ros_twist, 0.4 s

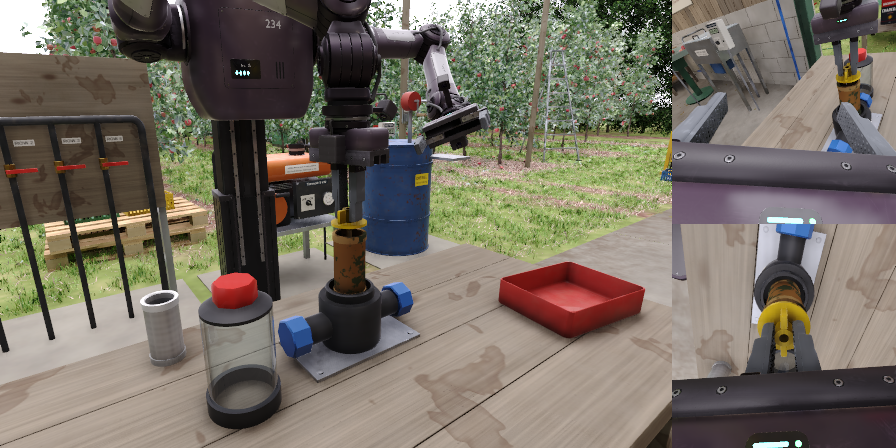R 546 -6 218, 0 0 -100, 93 37 0, 17. L 485 242 314, 68 -72 -14, -70 -60 -39, 110. Base. Camera 1039 -282 362, -85 44 -28, 46 89 -2

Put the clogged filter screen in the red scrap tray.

right_twist: {linear: {x: 0.001, y: 0.000, z: 0.011}, angular: {x: 0.00, y: 0.00, z: -0.02}}
right_gripper: {position: 0.000}
left_twist: {linear: {x: 0.002, y: -0.016, z: -0.008}, angular: {x: 0.00, y: 0.04, z: 0.03}}
left_gripper: {position: 0.080}
cmd_vel: {linear: {x: 0.000, y: 0.000}, angular: {z: 0.000}}
